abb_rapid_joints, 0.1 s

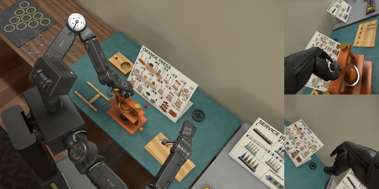R joints 119 83 -117 108 113 -29 -22, 560 -315 377, 35 25 -91, 74 52 42, 23, tips 12 15 104, 13 64 105, 5 37 62, -8 34 55, -18 33 50. L joints 115 32 -126 131 47 -53 93, 455 45 255, 0 0 -100, -91 42 0, 23, tips 13 -15 104, 12 -64 105, 6 -36 62, -8 -34 55, -18 -33 50. Torso joints 801. Base. Camera 32 -661 1622, 31 42 -85, 84 -54 5
T_ROB_R: MoveAbsJ [118.6,83.1,-117.0,108.4,112.9,-29.0,-22.5], vmax, fine, tool0;
T_ROB_R: g_MoveTo 22.7;
T_ROB_R: Set_thumb [12.4,15.0,104.3];
T_ROB_R: Set_index [12.7,63.8,105.2];
T_ROB_R: Set_middle [4.9,36.8,62.2];
T_ROB_R: Set_ring [-8.1,33.6,55.2];
T_ROB_R: Set_little [-18.0,33.1,50.1];
T_ROB_L: MoveAbsJ [114.9,31.9,-126.0,131.0,46.9,-53.4,93.1], vmax, fine, tool0;
T_ROB_L: g_MoveTo 22.9;
T_ROB_L: Set_thumb [12.7,-14.6,104.3];
T_ROB_L: Set_index [12.4,-64.0,105.4];
T_ROB_L: Set_middle [5.6,-36.2,62.0];
T_ROB_L: Set_ring [-8.2,-34.0,55.2];
T_ROB_L: Set_little [-18.1,-32.9,49.6];
Set_torso [801.2];
Set_base [0.0,0.0,0.0];

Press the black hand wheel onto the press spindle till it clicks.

T_ROB_R: MoveAbsJ [118.7,83.2,-117.0,108.5,112.7,-29.0,-22.4], vmax, fine, tool0;
T_ROB_R: g_MoveTo 22.8;
T_ROB_R: Set_thumb [12.6,15.2,104.3];
T_ROB_R: Set_index [12.6,63.6,105.2];
T_ROB_R: Set_middle [4.8,36.9,61.5];
T_ROB_R: Set_ring [-8.1,33.6,54.7];
T_ROB_R: Set_little [-17.8,33.1,50.2];
T_ROB_L: MoveAbsJ [120.4,33.9,-124.9,131.6,54.3,-52.1,88.5], vmax, fine, tool0;
T_ROB_L: g_MoveTo 23.0;
T_ROB_L: Set_thumb [12.8,-14.1,104.5];
T_ROB_L: Set_index [12.5,-64.2,104.7];
T_ROB_L: Set_middle [5.6,-36.3,62.1];
T_ROB_L: Set_ring [-8.2,-34.0,54.4];
T_ROB_L: Set_little [-17.4,-33.1,48.8];
Set_base [-0.1,0.0,0.0];
